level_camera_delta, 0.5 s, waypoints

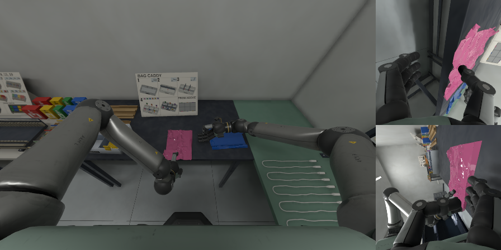R 62 567 446, -98 21 0, 21 98 0, 21, tips 0 27 111, 23 66 147, 0 66 147, -23 66 146. L -66 694 314, 13 70 71, 1 -71 70, 79, tips 0 52 144, 23 -45 147, 0 -45 147, -23 -45 147. Base. Head 0 49. Camera 1431, 0 75 66, 100 0 0

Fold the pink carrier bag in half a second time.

R500500500500500500499t500500500i500500500m500500500r500500500 L493501490498500500484t500490501i500500500m500500500r500501500 B500500500
